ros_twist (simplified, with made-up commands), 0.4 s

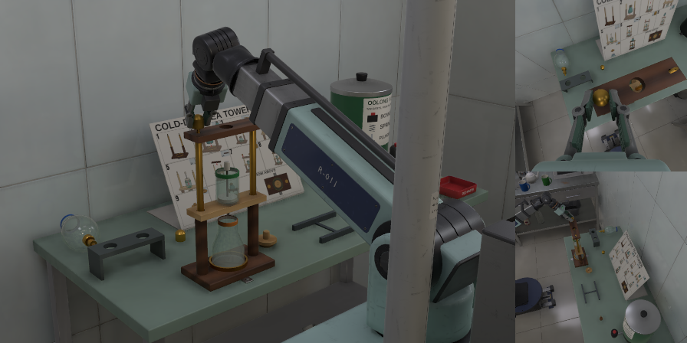R 700 -44 394, 61 -22 -76, -34 -94 0, 26. Base. Camera -512 799 791, 72 -60 -33, -64 -77 0

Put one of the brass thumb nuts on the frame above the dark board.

twist: {linear: {x: 0.000, y: 0.000, z: -0.019}, angular: {x: 0.00, y: 0.00, z: -0.06}}
gripper: {position: 0.000}
cmd_vel: {linear: {x: 0.000, y: 0.000}, angular: {z: 0.000}}
